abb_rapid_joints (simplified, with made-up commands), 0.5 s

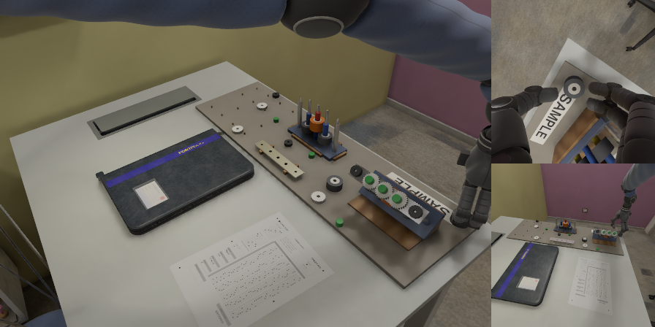R joints 78 77 -122 41 -57 29 -105, 439 -1115 51, -2 0 -100, -98 20 2, 46, tips 0 -35 159, 15 33 160, -15 33 160. Torso joints 792. Base. Camera -230 -836 705, 72 25 -65, 27 -96 -7
MoveAbsJ [77.6,77.3,-121.7,40.7,-56.6,28.6,-105.4], v10, fine, tool0;
g_MoveTo 46.0;
Set_thumb [0.0,-35.2,158.6];
Set_index [15.2,33.3,160.0];
Set_middle [-15.2,33.5,159.8];
Set_torso [791.6];
Set_base [0.0,0.0,0.0];

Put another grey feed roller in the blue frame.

MoveAbsJ [73.0,75.8,-121.0,39.2,-53.1,30.7,-103.3], v60, fine, tool0;
Set_thumb [0.0,-35.2,158.5];
Set_index [15.2,32.6,159.9];
Set_middle [-15.2,33.2,159.7];
